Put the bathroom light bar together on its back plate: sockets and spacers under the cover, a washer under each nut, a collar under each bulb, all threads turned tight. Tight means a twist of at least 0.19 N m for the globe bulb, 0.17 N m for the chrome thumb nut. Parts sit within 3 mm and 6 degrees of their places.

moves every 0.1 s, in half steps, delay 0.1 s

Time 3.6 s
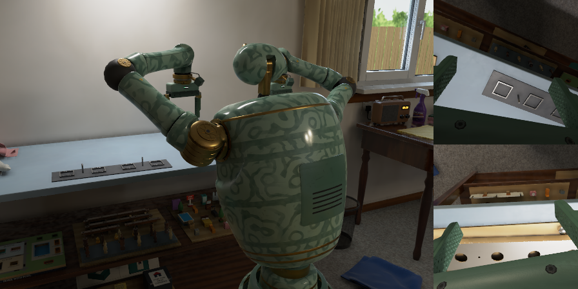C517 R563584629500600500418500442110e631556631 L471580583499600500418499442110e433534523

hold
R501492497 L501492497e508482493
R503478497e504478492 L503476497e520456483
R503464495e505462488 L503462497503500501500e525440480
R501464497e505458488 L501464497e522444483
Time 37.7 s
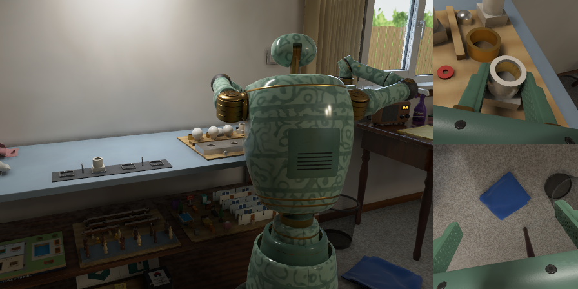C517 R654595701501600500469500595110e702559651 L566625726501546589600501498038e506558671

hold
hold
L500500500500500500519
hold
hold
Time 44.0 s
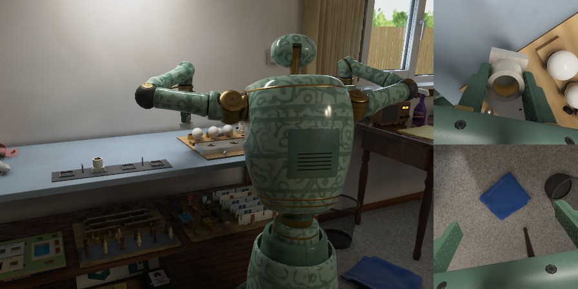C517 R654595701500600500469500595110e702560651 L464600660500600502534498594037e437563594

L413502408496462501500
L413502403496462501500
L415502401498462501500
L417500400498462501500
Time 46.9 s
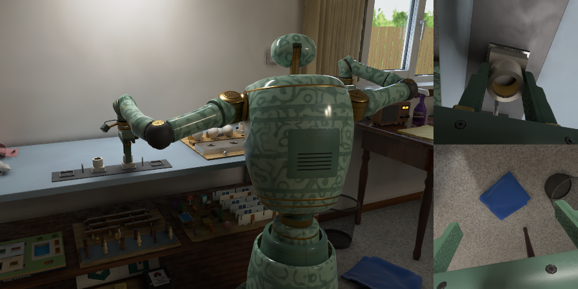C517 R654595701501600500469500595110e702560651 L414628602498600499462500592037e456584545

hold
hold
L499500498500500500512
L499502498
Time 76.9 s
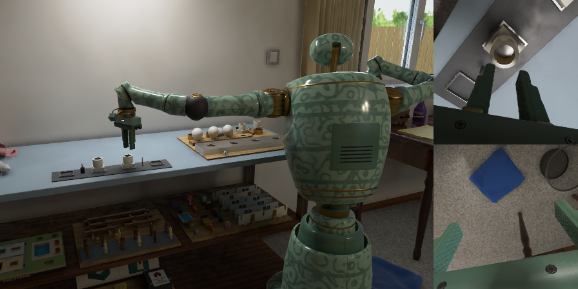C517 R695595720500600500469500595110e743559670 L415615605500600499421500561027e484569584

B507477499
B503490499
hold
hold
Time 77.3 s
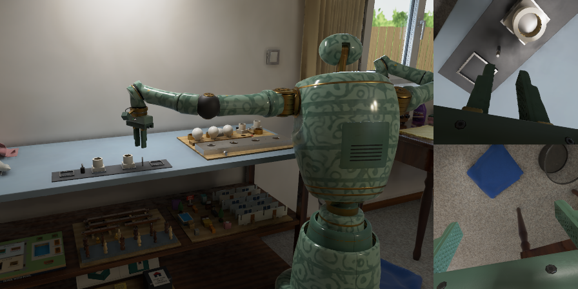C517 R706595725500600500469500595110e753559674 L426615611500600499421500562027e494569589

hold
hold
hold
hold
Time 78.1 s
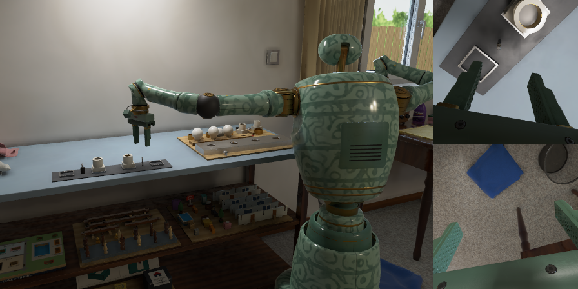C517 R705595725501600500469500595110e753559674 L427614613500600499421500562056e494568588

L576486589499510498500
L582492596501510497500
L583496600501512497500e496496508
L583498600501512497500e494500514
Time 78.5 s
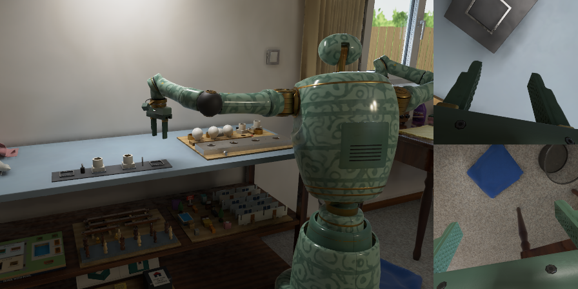C517 R705595725501600500469500595110e753559674 L444610633499600499425500567056e496565584

L584498602501512497500e487500527
L585500599501512497500
L584498602502514499500
L584500602500514500500
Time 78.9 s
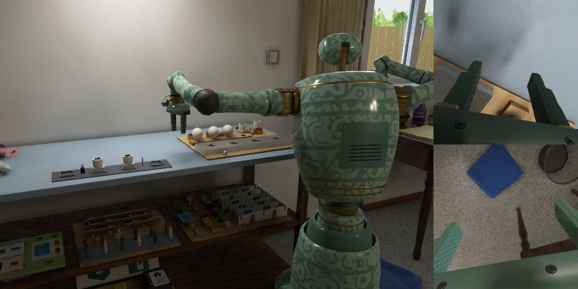C517 R705595725501600500469500595110e753559674 L461610654500600499432500573056e494565589

L583500600499512498500
L583500600501512497500
L583498598501514497500
L582498596502514499500
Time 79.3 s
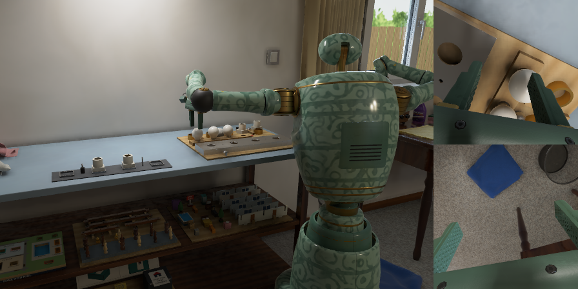C517 R705595725501600500469500595110e753559674 L479610676500600499439500579056e489565603

L583500598502512499500
L581500598500512500500
L581498598500512500500
L583498598502512499500e517508610
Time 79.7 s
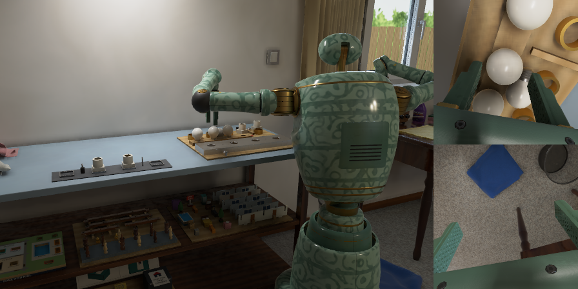C517 R705595725501600500469500595110e753559674 L497610698500600499447500585056e488570625

L583498598502512499500
L581498598502512499500
L583502598502512499500
L580504596502512499500
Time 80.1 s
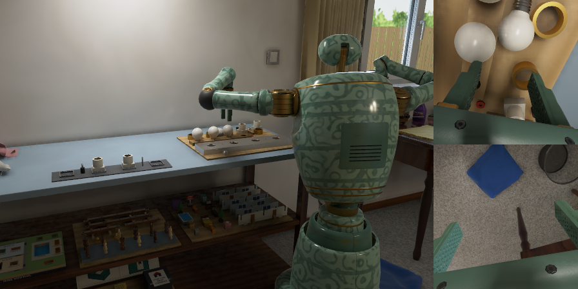C517 R705595725501600500469500595110e753560674 L513610717500600499454500589056e493571649

L577512593502510499500
L574522588
L554530565
L531534539
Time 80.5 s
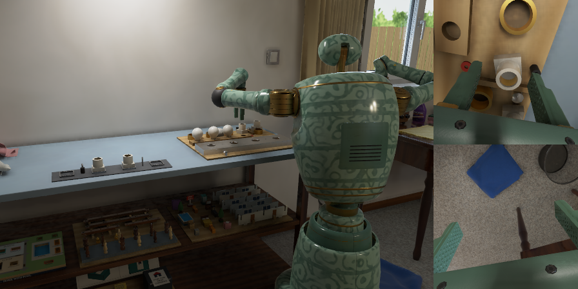C517 R705595725501600500469500595110e753560674 L531614739500600499460501592056e507573670

L512526517
L501512504
L499502498
L499500498
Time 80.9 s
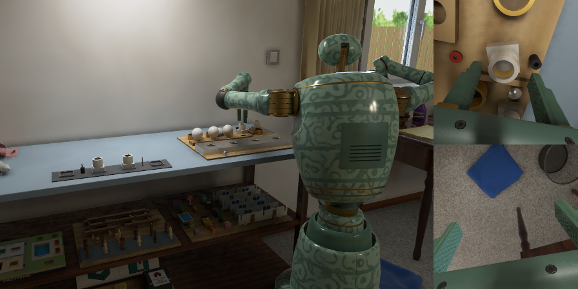C517 R705595725501600500469500595110e753560674 L534618742500600500460500592056e511576675

L499500498500502500500
hold
L500498500500500500500
hold
L499500498
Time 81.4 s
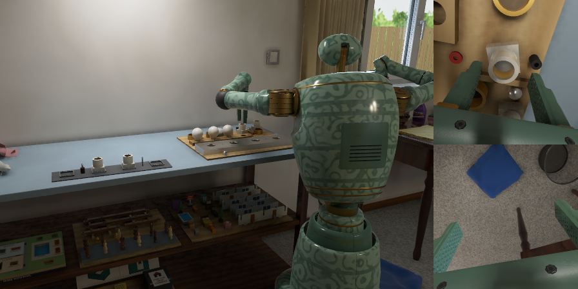C517 R705595725501600500469500595110e753560674 L534618742500600500461500592056e511576675

L501512497
L501526497
L501536497
L501536497
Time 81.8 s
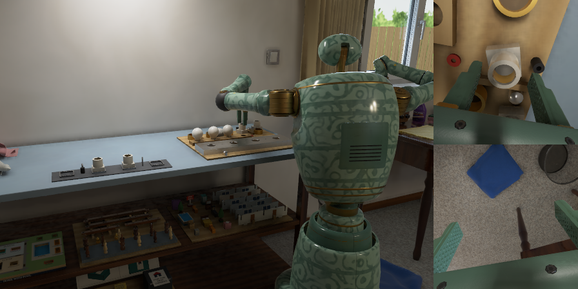C517 R705595725501600500469500595110e753560674 L534622742500600500460500592056e511578674

L499526498
L499510498
L499502498
hold
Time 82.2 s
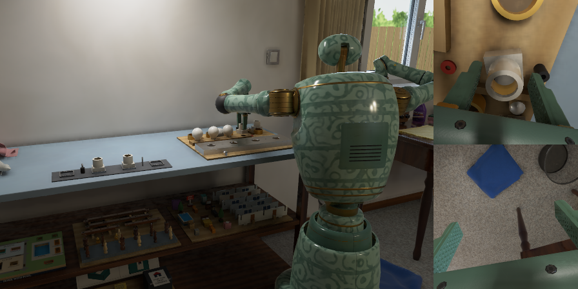C517 R705595725501600500469500595110e753560674 L534627742500600500460500592056e511581674

L499500498500500500460
L501500497500500500460
L502498499500500500460
L500498500500500500490
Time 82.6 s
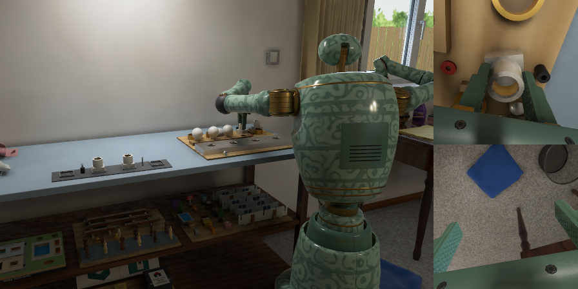C517 R705595725501600500469500595110e753560674 L534627742500600500460500592037e511581674

L500498500500500500490
L499498498500500500490
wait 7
L501496497
hold
hold
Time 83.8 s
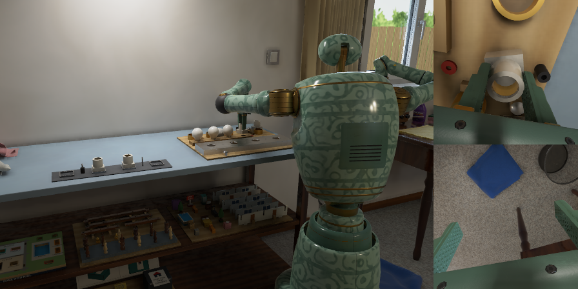C517 R705595725501600500469500595110e753560674 L534627742500600500460500592037e511581674

hold
L499482498
L497462497
L489434485500496500500
L477414467500490500500
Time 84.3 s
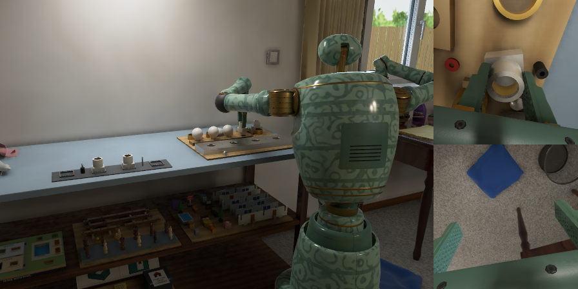C517 R705595725501600500469500595110e753560674 L534625742500600500460500592037e510579674

L459414444500482500500
L444428421498476501500
L431450406498474501500
L427472399498472501500
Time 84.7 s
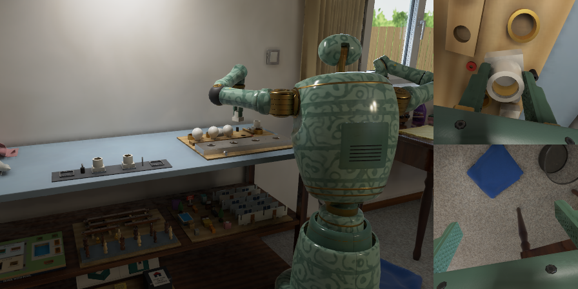C517 R705595725501600500469500595110e753560674 L526607731500600501450499586037e502569664

L426486397497472499500
L425494395497472499500
L424498396498470501500
L425498395498470501500
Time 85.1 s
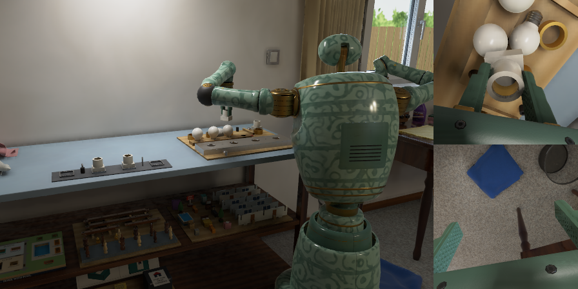C517 R705595725501600500469500595110e753560674 L512603712500600500435500576037e491566642

L425498395500472500500
L425500395500472500500
L424500396498472501500
L424500396498470501500
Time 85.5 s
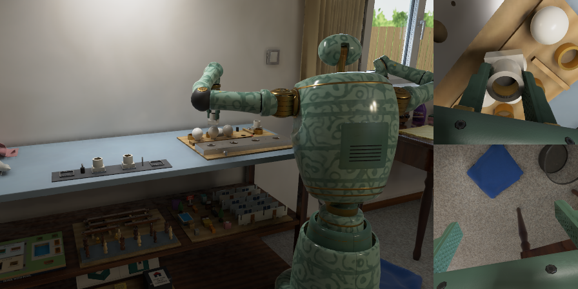C517 R705595725501600500469500595110e753560674 L495603688500600501419499559037e488568618

L424498396500470500500
L425498395500472500500
L424500396498472501500
L424500398498472501500
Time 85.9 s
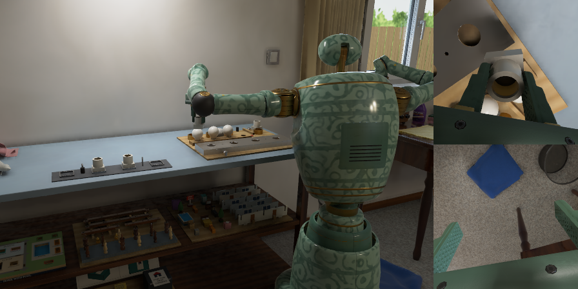C517 R705595725501600500469500595110e753560674 L478603665500600501408500540037e491568597

L424498398500472500500
L426498397500472500500e525508446
L426502397498470501500e519512461
L426508397499472503500
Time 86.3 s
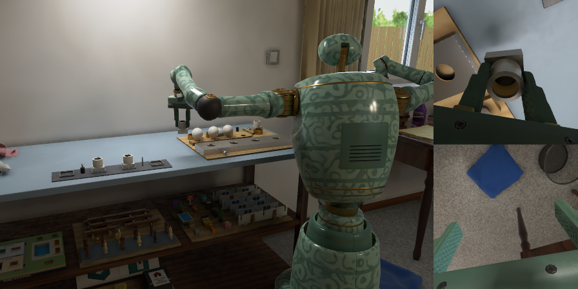C517 R705595725501600500469500595110e753559674 L464603646501600500403500523037e496569583

L427522401499474503500
L429536407500476500500
L440556420500482500500e506540494
L453572437499488503500e506552498
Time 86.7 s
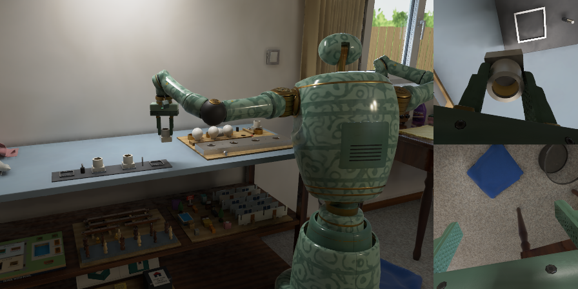C517 R705595725501600500469500595110e753559674 L449606625501600500400501502037e500573577

L472566465499494503500e506546500
L490550487
L497528497
L500512500
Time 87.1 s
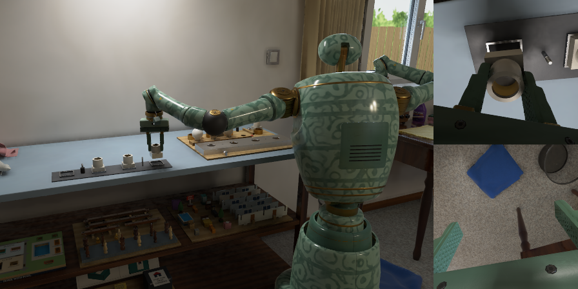C517 R705595725501600500469500595110e753559674 L440621613501600500400501495037e501582577

L500504500
L500502500
L500502500
hold
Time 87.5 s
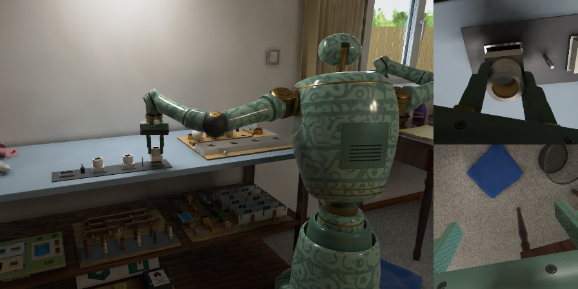C517 R705595725501600500469500595110e753559674 L440623613500600500400500495037e501583577

hold
hold
L502500499
L502502499
L502506499
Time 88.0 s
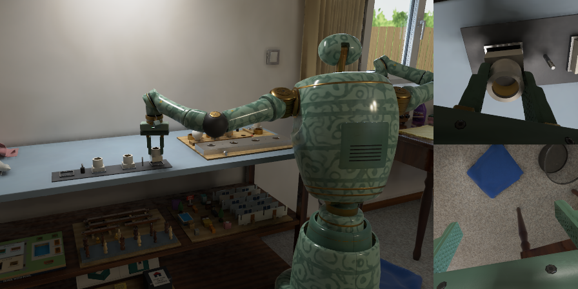C517 R705595725501600500469500595110e753559674 L440624613500600500400500495037e501583577

L502508499501500502500
L500510500
L500510500
L500510500
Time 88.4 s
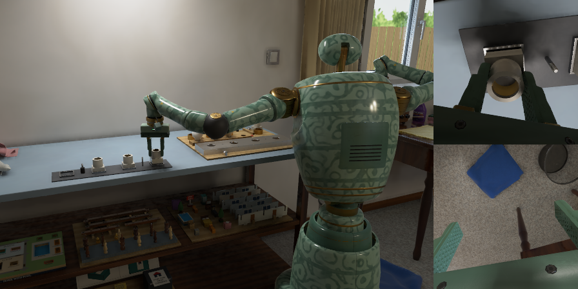C517 R705595725501600500469500595110e753559674 L440626613499600500400499495037e502584576

L502510499
L502508499
hold
L499500498
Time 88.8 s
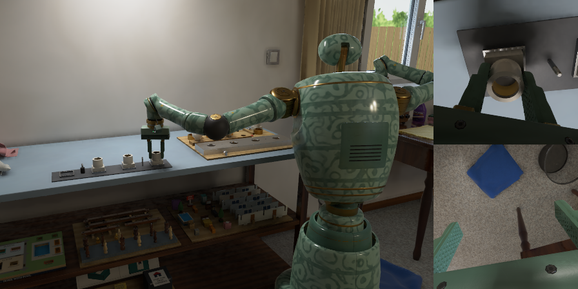C517 R705595725501600500469500595110e753559674 L441628613499600500400499495037e502585576

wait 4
L500500500
hold
hold
L500502500500498500512
hold
hold
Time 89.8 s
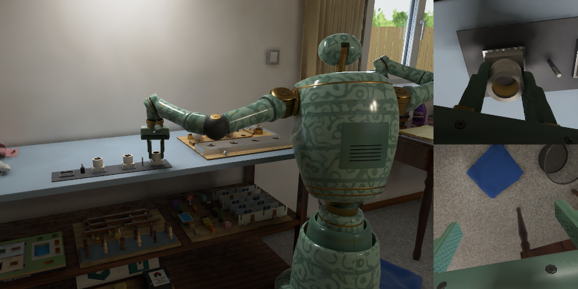C517 R705595725501600500469500595110e753559674 L441628613500600500400500494045e502585576

hold
hold
hold
L499482498
L500464500e496488501
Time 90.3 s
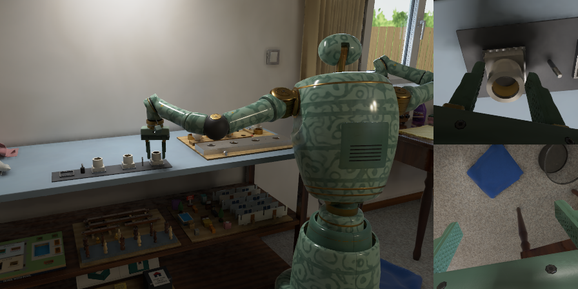C517 R705595725501600500469500595110e753559674 L441628613500600500400500494049e502585576

Re502500499 L504444505e494478502
L511434515500502500500e492466502
L531442545500506500500e492464502
L549460577500508500500e492470507
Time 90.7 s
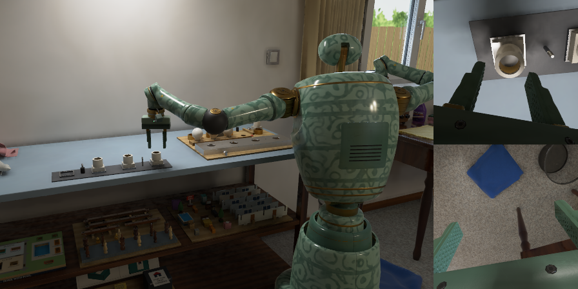C517 R705595725501600500469500595110e753559674 L441617615499600500400499494049e501580577

L561476596499514498500e485478519
L566488605499518498485e483484526
L569494608499520498500e480488536
L569498608501522497500
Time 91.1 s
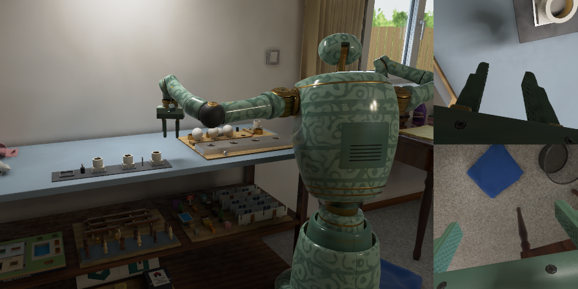C517 R705595725501600500469500595110e753559674 L453611634499600500400499504041e498575580

L570500610502522499500
L570500610502522499500
L569498608501522497500
L569500608499520498500
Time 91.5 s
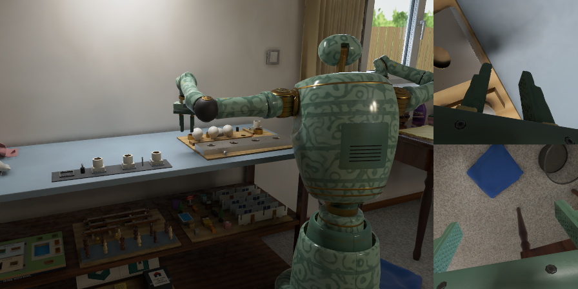C517 R705594724501600500469500595110e753560674 L470611660499600500402500522034e493572591

L569500608500520500500
L570498610502522499500
L569498608502522499500
L567498607502520499500e496486602
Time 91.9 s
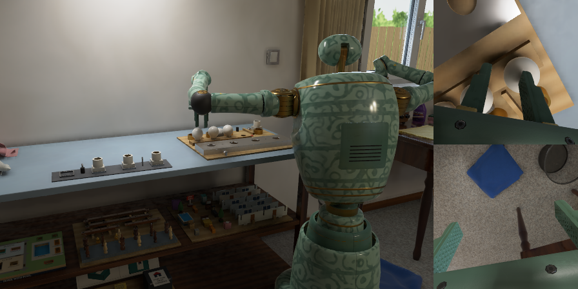C517 R705595725501600500469500595110e753560674 L485611684500600500407500537034e488569610

L569498606502520499500e504482608
L566498605502522499500e514482605
L567500609502522499500
L567500609502520499500
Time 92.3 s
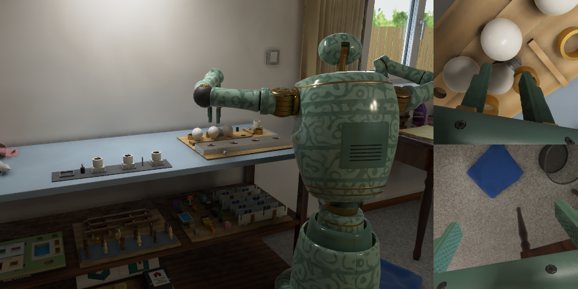C517 R705595725501600500469500595110e753559674 L499611707500600500414501551034e489566633

L567500607502520499500
L567500607503522501500
L567506607503522501500
L566516605502518499500
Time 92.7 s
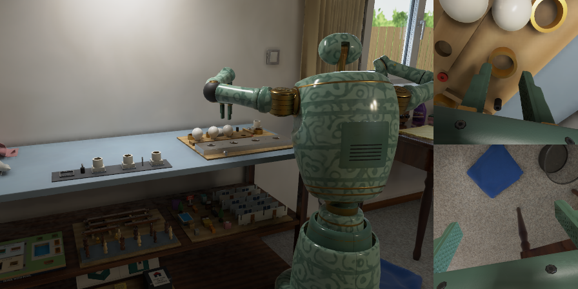C517 R705595725501600500469500595110e753559674 L512612728500600499422501563034e498565657

L560532599502514499500
L552548586503510501500
L535552558
L515550529
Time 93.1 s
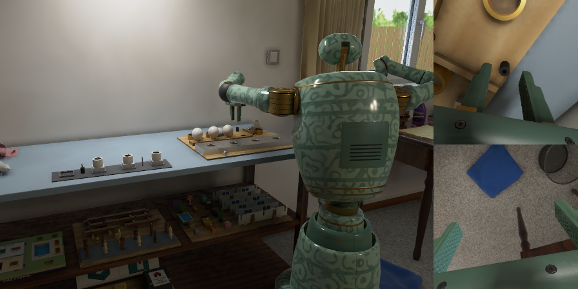C517 R705595725501600500469500595110e753559674 L527620750501600499430501571034e514568678

L500532508
L496514501
hold
hold
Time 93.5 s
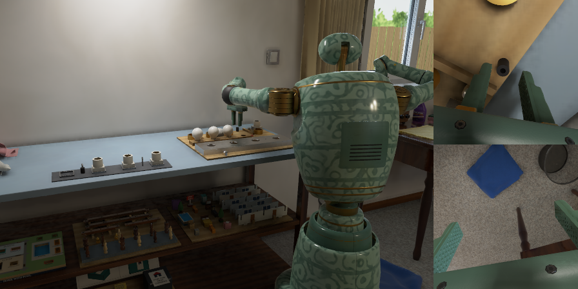C517 R705595725501600500469500595110e753559674 L528626753500600500430500571034e518572681

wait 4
L500496500
hold
hold
hold
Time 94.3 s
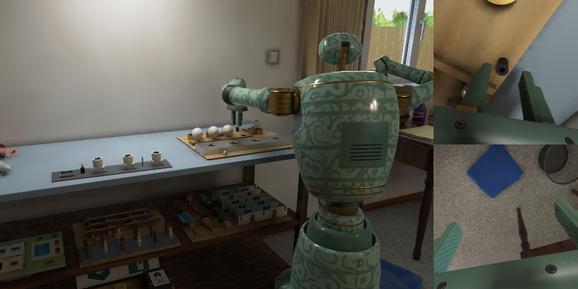C517 R705595725501600500469500595110e753559674 L528626753500600500430500571034e518572681

L503510497
L505520494
L503526495
L501524497
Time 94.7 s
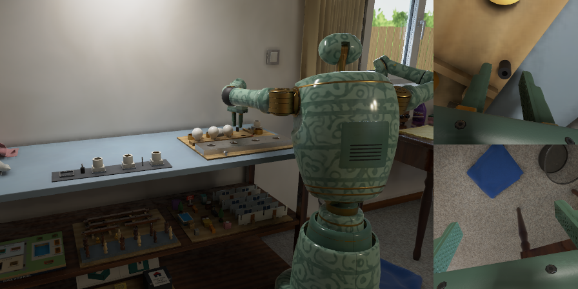C517 R705595725501600500469500595110e753559674 L528628752500600500430500571034e518573680

L501518497
hold
L499502498
hold
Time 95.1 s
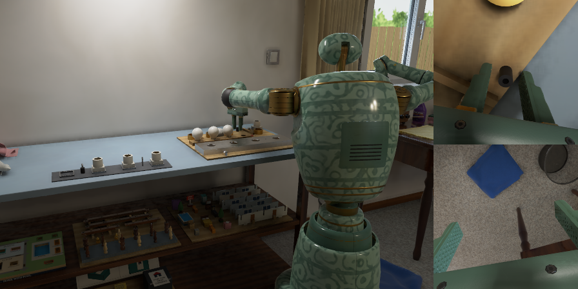C517 R705595725501600500469500595110e753559674 L528632752500600500430500571034e518575680

L500500500500500500466
hold
hold
hold
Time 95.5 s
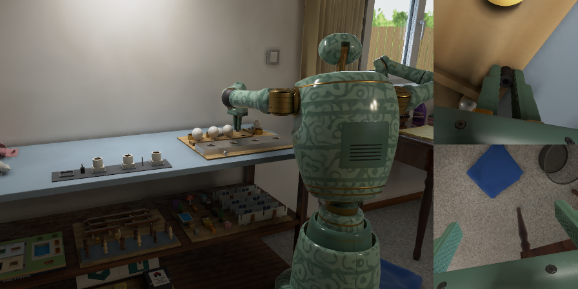C517 R705595725501600500469500595110e753559674 L528632752500600500430500571014e518575680

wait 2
L499482498
L498460494e491474497
L487432479
L473412460
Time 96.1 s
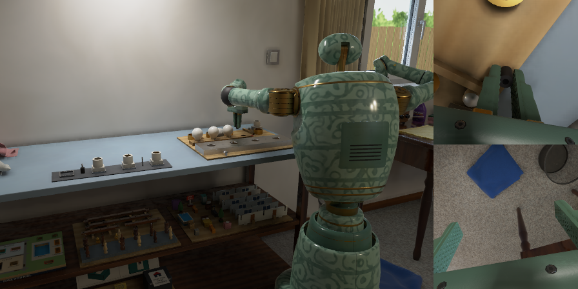C517 R705595725501600500469500595110e753559674 L528628752500600500430500571014e517573680

L454416433499498498500
L439436412497496499500
L429460399
L425478394498498501500
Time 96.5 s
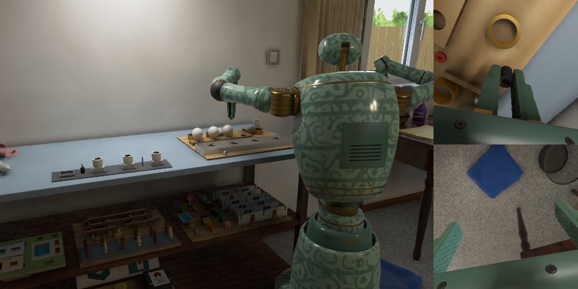C517 R705595725501600500469500595110e753559674 L519612739500600501429500570014e505565668

L424490390498496501500
L424496392
L422500390498496501500
L422500390
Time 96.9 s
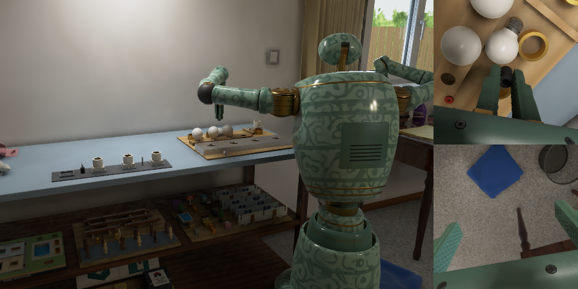C517 R705595725500600500469500595110e753559674 L501609714500600500427500568014e492565646

L424500390500496500500
L424498390
L424500390498496501500
L422500390498496501500
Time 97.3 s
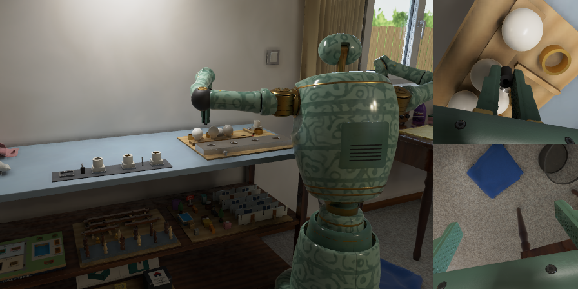C517 R705595725501600500469500595110e753559674 L485609691500600501425499567014e488567622

L422500392498496501500
L424500392e512512419
L424500392500496500500e515518428
L424500392500496500500
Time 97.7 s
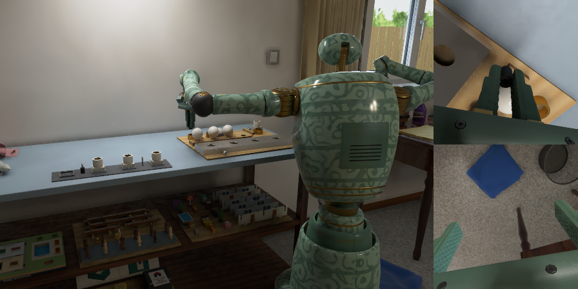C517 R705595725501600500469500595110e753559674 L469609667500600500424500565014e489569602

L424500392
L425498394499496503500
L425498394e517518461
L422500392499496503500
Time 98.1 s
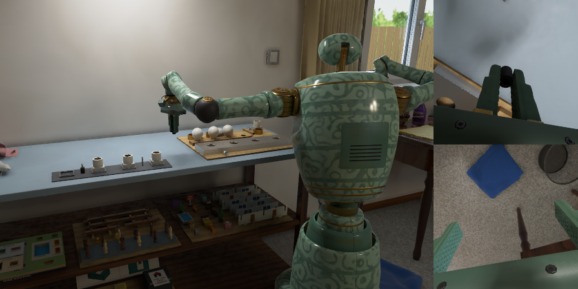C517 R705595725501600500469500595110e753559674 L455609647501600500422500563014e494572589

L422506392500496500500
L425510394
L427520399499498503500e501522504
L433532408
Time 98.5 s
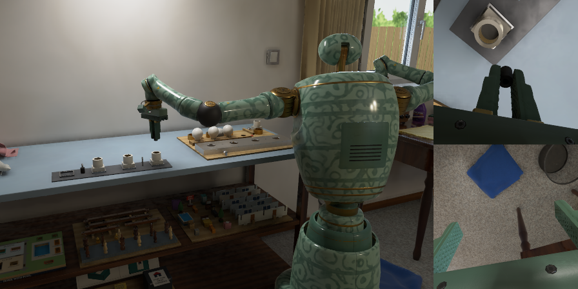C517 R705595725501600500469500595110e753559674 L437611621501600501421501561014e496575585

L453542435499498503500
L472542463
L487528485
L497512497
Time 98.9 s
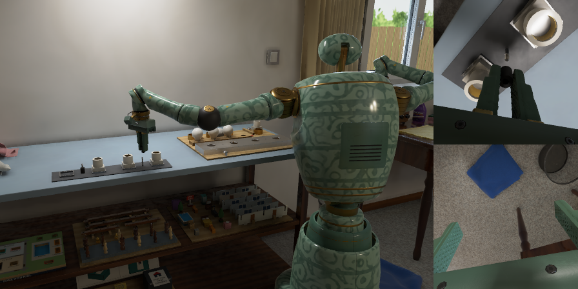C517 R705594725501600500469500595110e753559674 L428619609501600500420501560014e495579587

L500504500
L500502500
L500502500
hold
